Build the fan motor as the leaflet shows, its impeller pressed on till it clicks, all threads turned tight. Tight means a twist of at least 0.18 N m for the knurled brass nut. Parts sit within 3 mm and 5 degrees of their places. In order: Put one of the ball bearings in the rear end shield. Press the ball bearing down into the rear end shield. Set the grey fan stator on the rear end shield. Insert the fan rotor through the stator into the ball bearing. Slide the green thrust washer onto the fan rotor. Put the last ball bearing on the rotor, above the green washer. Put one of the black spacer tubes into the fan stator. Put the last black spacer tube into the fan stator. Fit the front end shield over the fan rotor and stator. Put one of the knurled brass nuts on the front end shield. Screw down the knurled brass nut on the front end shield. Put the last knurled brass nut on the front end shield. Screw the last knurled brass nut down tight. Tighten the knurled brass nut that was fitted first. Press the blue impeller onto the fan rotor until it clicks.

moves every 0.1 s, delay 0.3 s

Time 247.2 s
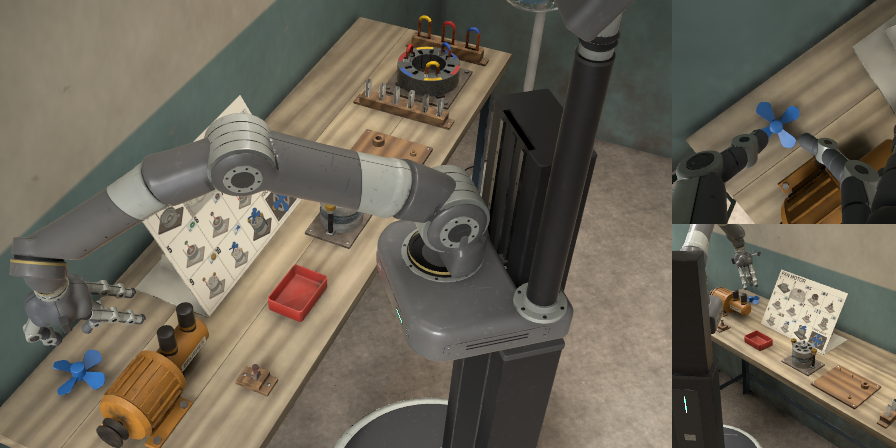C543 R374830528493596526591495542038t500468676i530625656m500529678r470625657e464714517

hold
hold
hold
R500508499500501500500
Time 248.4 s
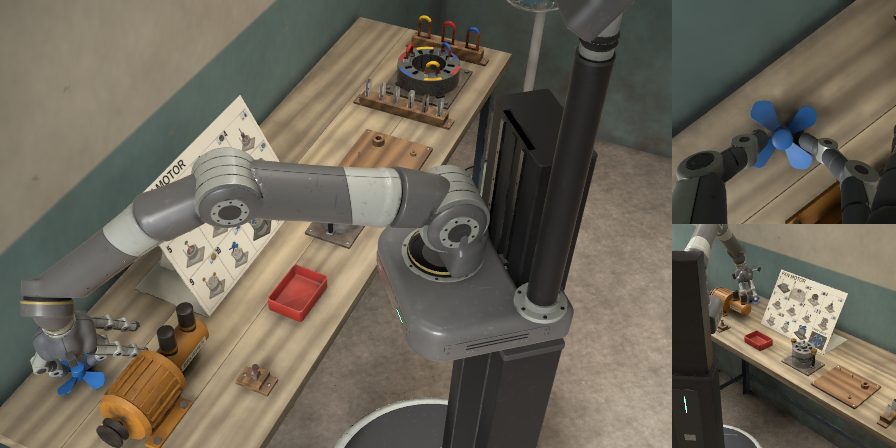C543 R373852527493596525591496541038t500468676i530625656m500529678r470625657e458729516

hold
Rt500504500m500496500
Rt500505500
Rm500496500
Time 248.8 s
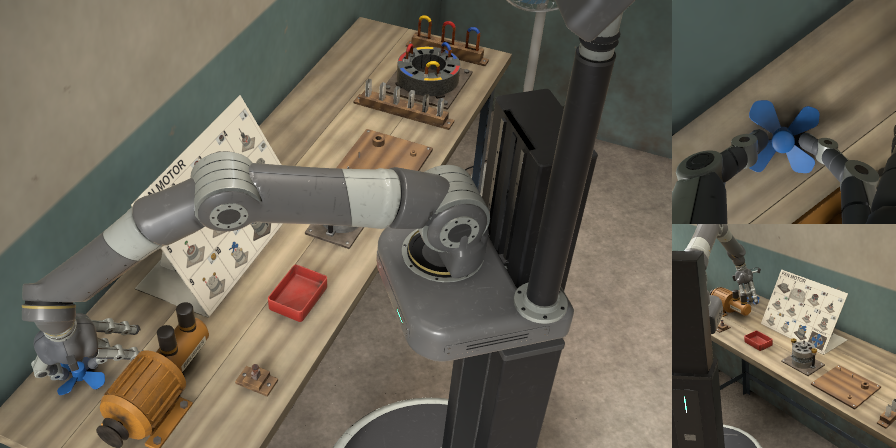C543 R373853527493596525591496541038t500468676i530625656m500529678r470625657e458729516

Rt500505500m500496500
Rt500505500m500496500
Rm500496500
Rt500499500m500499500
Rt500509497i500496503m500485495r500497503
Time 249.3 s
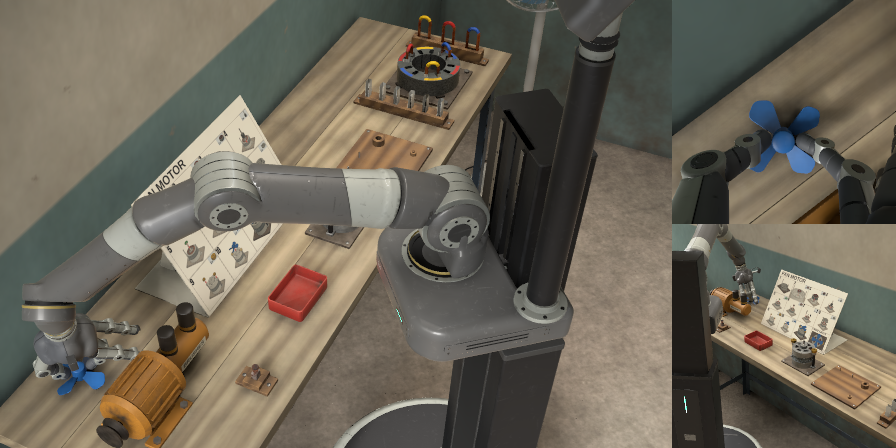C543 R373853527493596525591496541027t500474676i530625656m500524678r470625657e458729516

Rt500519492i500493506m500470487r500493506
Rt500528487i500493506m500460479
Ri500492506r500492506
Rt500528488i500492506r500492506
Rt500527488i500492506m500461479r500492506
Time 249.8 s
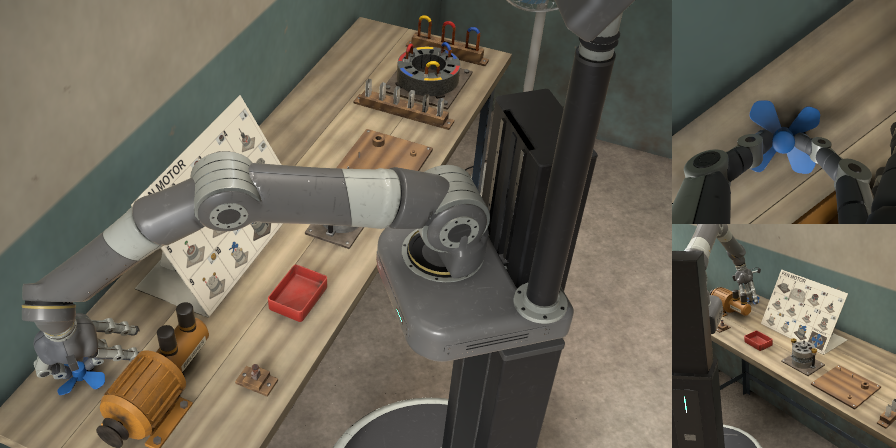C543 R373853527493596525591496541022t500476675i530622659m500521677r470623659e458729516

Ri500492505r500492505
Ri500492505r500492505
R500498500i500492505r500492505
R500490500i500492505r500492505
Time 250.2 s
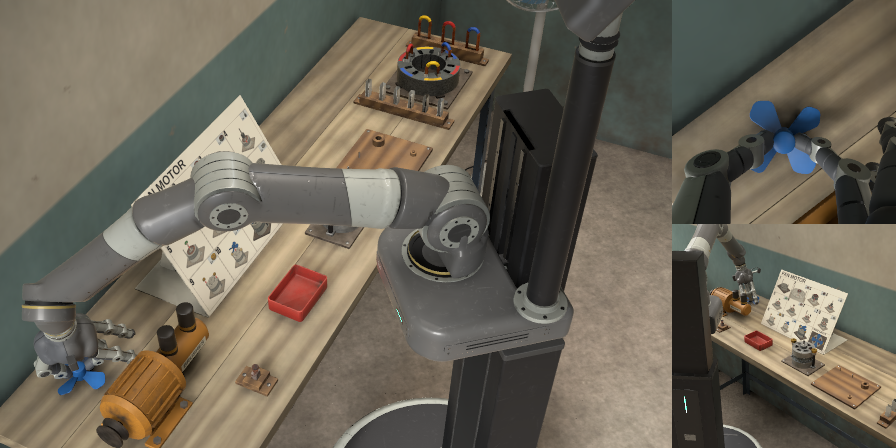C543 R373853527493596525591496541020t500477675i530613666m500521677r470613666e458729516

R500480500i500492505r500492505
R500466500
R501455500e510471504
R501448500e512469505
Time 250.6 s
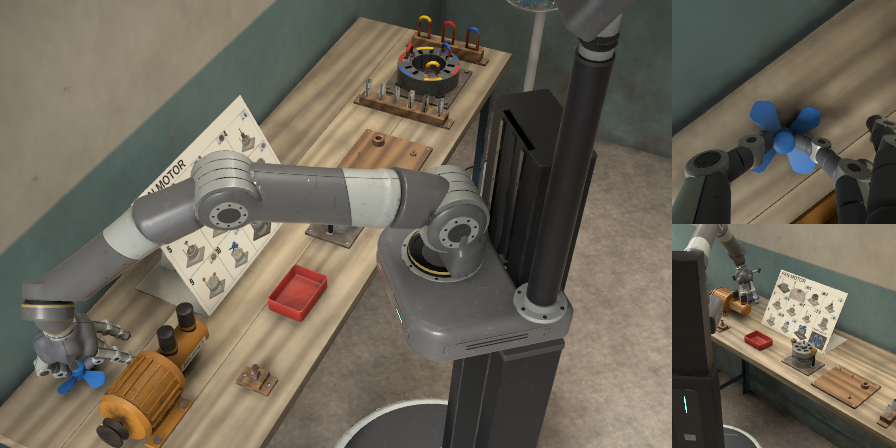C543 R373852527493596525591496541020t500477675i530604672m500521677r470604672e459728516

R502446502e514470504
R506447504e516468504
R514450508r500501499
R526461515
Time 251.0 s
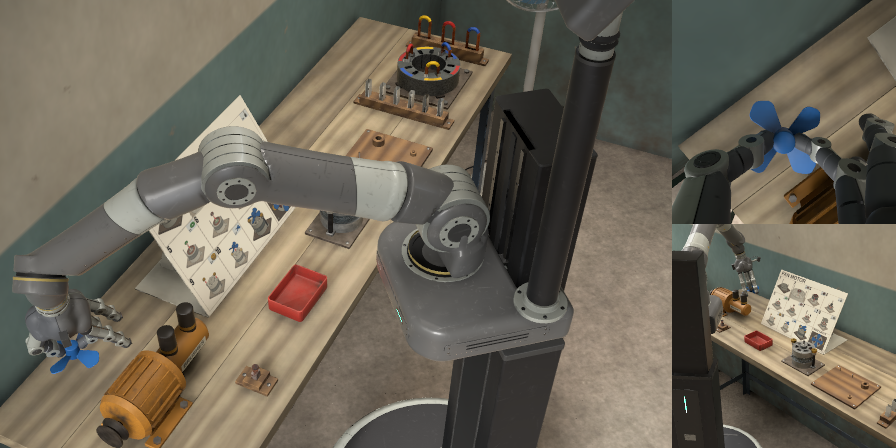C543 R373830527492596525591497541020t500477675i530598675m500521677r470598676e465713517

R536472522
R542485526r500498500
R546495527
R547500528r500497501
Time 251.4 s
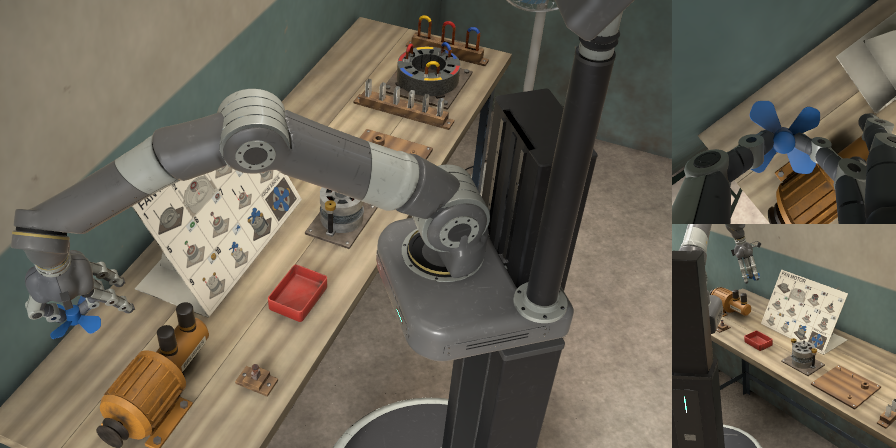C543 R379813531492596525591497541020t500477675i530598675m500521677r470598675e472700519

R546500528e526475514
R546500528e526478515
R547501528e526480513
R547501528
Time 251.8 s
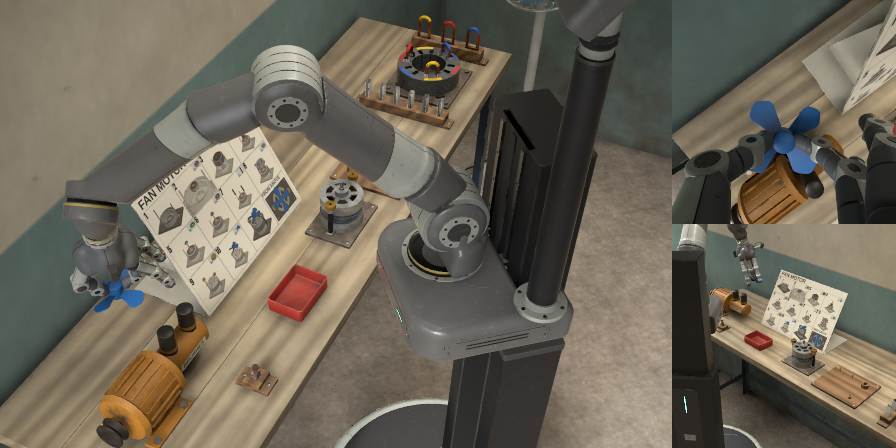C543 R399809542492596525591497541020t500477675i530598675m500521677r470596675e485685523

R546501528
R545501529
R544500531
R544500532
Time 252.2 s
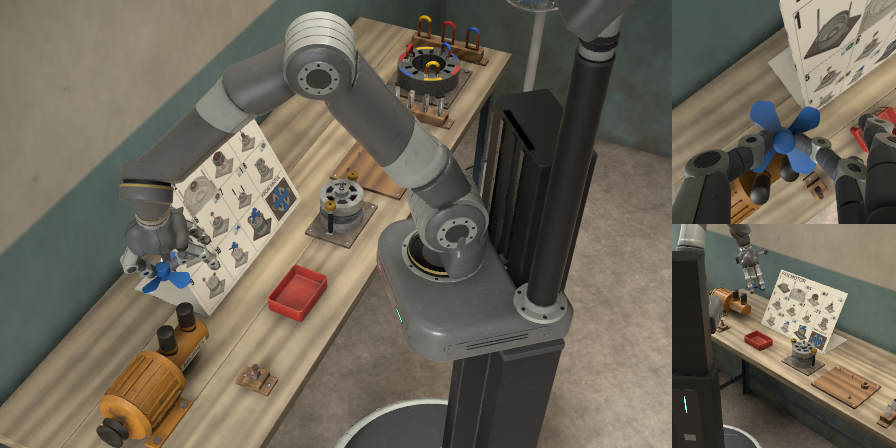C543 R419809555492596525591497541020t500477675i530598675m500521677r470595676e497675529

R543501533
R542501534
R541501535
R540501536
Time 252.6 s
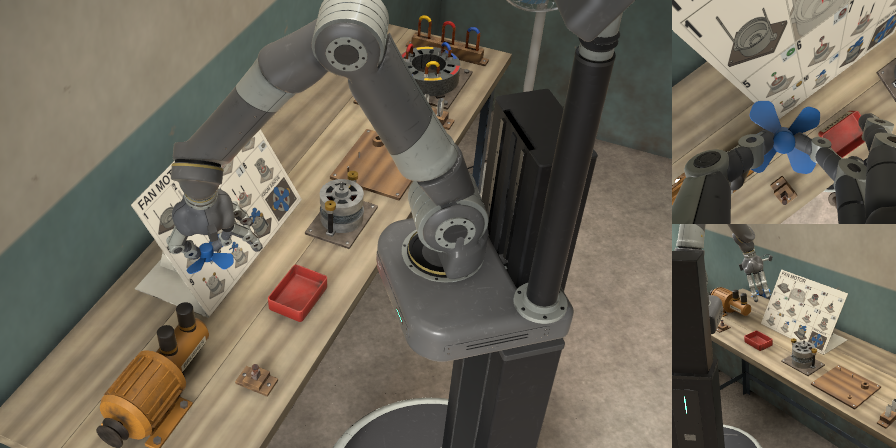C543 R441810570492596525591497541020t500477675i530598675m500521677r470595676e511668536

R539501537
R538500539
R537500540
R536501541
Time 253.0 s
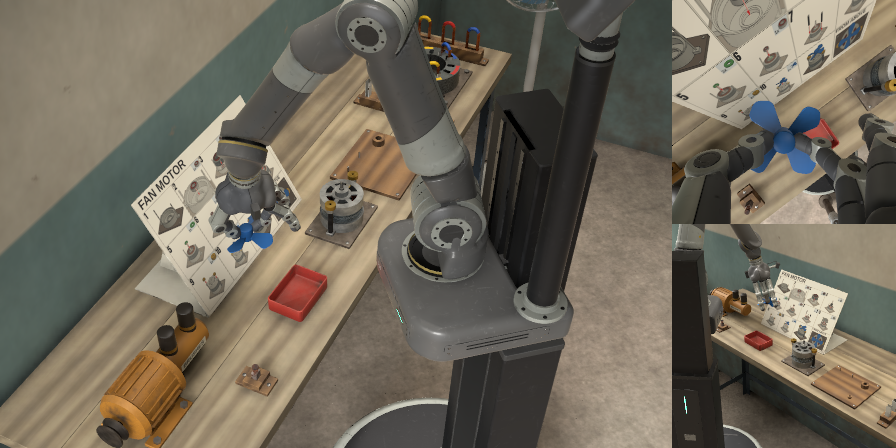C543 R459810586492596525591497541020t500477675i530598675m500521677r470595676e519665541

R535501541
R534501542
R533501543
R532501543
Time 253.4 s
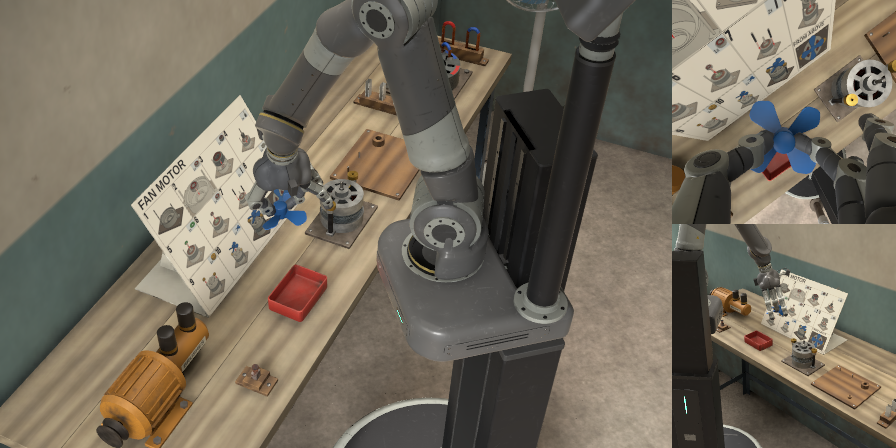C543 R474810601492597525591497541020t500477675i530598675m500521677r470595676e523664546

R533500543
R534501542e509503525
R533503541
R528511536
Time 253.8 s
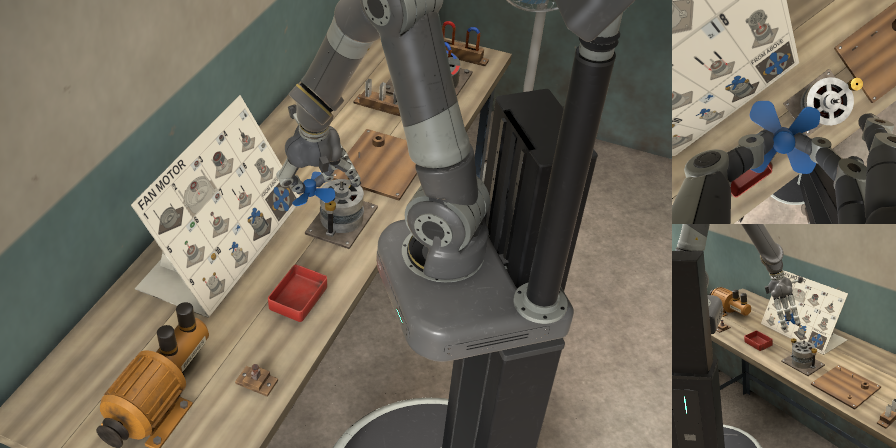C543 R488811620492597525591497541020t500477675i530598675m500521677r470595676e526665554

R520520526
R510523513
R503520504
R500511500
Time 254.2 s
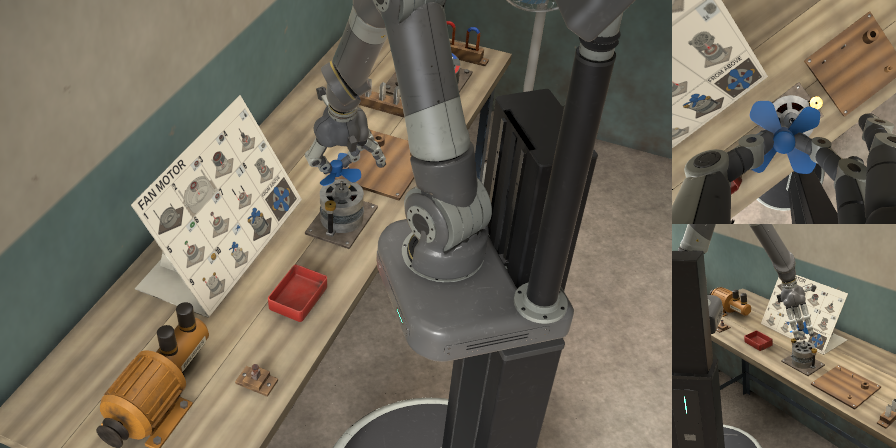C543 R503814639493597525591496541020t500477675i530598675m500521677r470595676e528668569

R500503499
hold
hold
hold
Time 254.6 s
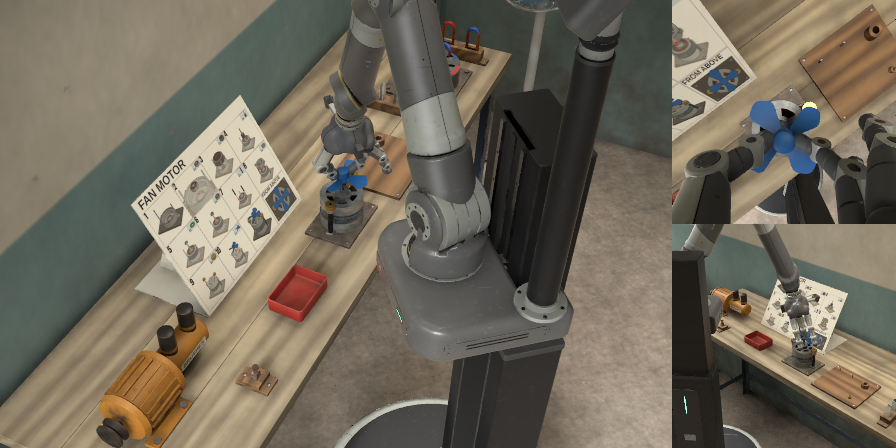C543 R504821641493597525591496541020t500477675i530598675m500521677r470595676e527671574

R499502500
R498504501
R498505501
R499505501
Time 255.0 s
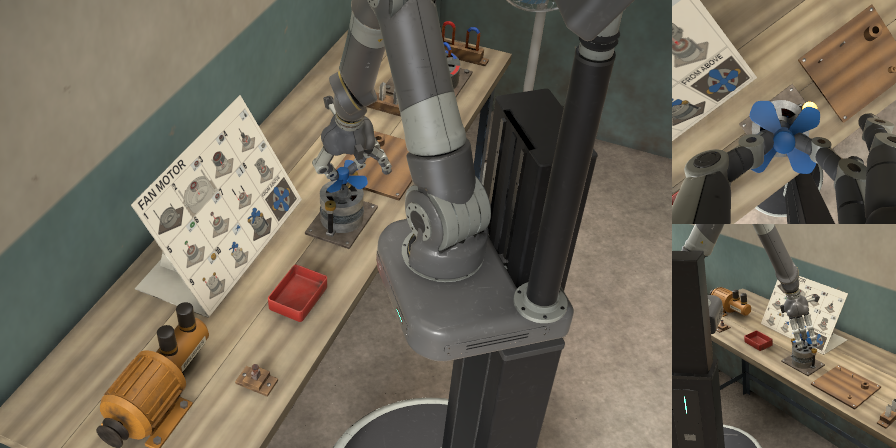C543 R504822641493596525591496541020t500477675i530598675m500521677r470595676e526671574

R500505500
R500506500
R500506500
R500505500
